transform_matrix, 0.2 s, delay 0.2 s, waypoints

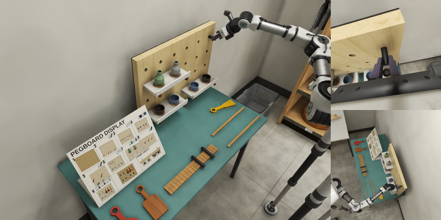R 835 -372 1144, 68 -20 -70, -29 -96 0, 17. Base. Camera 481 894 1801, 34 -63 -70, -88 -48 1
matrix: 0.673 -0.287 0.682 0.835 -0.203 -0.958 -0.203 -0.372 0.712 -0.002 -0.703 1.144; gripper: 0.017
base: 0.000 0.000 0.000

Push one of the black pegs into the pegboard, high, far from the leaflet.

matrix: 0.681 -0.286 0.674 0.835 -0.206 -0.958 -0.199 -0.372 0.702 -0.003 -0.712 1.144; gripper: 0.032
